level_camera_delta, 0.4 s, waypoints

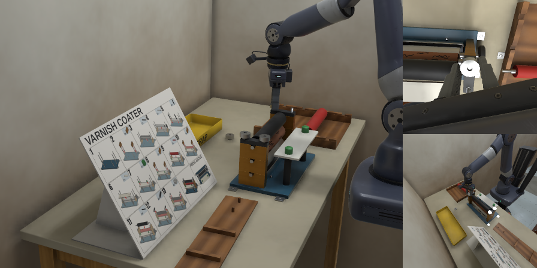R 238 545 1646, -1 100 0, 8 0 100, 31. Base. Camera 705, 1 37 93, 100 -2 0

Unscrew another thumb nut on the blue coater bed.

R500500500500500500469 B500500500
